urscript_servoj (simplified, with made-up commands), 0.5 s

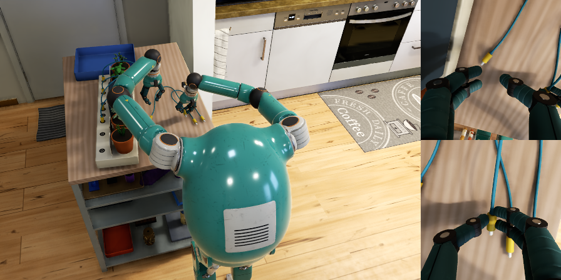R joints 94 20 -59 73 59 -83 143, 588 83 49, 29 16 -94, 26 -96 -9, 5, tips 0 -11 144, 12 11 146, -12 12 147. L joints 105 54 -74 69 -89 94 -35, 611 231 122, 0 8 -100, 28 -96 -8, 25, tips 0 22 145, 12 -21 147, -12 -20 147. Torso joints 431. Base. Camera -876 317 1293, 69 -18 -70, -22 -97 2
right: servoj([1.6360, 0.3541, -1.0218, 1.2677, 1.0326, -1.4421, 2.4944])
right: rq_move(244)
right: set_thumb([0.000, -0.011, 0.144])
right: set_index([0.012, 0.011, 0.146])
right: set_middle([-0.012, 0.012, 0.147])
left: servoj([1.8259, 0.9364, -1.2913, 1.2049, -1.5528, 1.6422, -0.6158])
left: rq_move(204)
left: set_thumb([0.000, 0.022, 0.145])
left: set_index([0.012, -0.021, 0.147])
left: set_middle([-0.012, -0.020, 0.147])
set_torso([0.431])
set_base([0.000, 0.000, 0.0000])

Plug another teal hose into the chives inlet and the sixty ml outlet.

right: rq_move(255)
right: set_thumb([0.000, 0.019, 0.125])
right: set_index([0.012, -0.013, 0.134])
right: set_middle([-0.012, -0.015, 0.133])
left: servoj([1.7987, 0.8762, -1.3309, 1.1178, -1.6006, 1.6291, -1.2124])
left: set_index([0.012, -0.021, 0.146])
left: set_middle([-0.012, -0.021, 0.147])
set_base([0.000, 0.000, 0.0006])
